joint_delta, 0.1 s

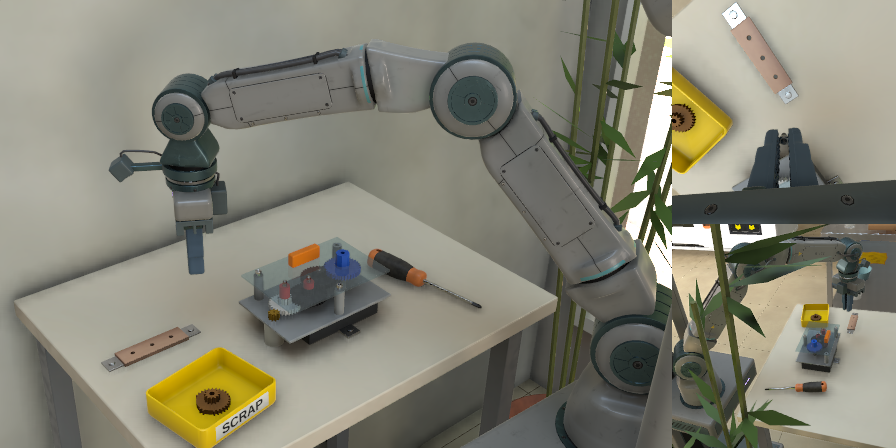R joints -33 34 12 71 -7 76 -18, 506 383 971, -1 0 -100, 89 -45 -1, 8. Torso joints 398. Camera -422 875 1617, 68 -54 -49, -61 -79 2

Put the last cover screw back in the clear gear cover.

R555447520578499478377492
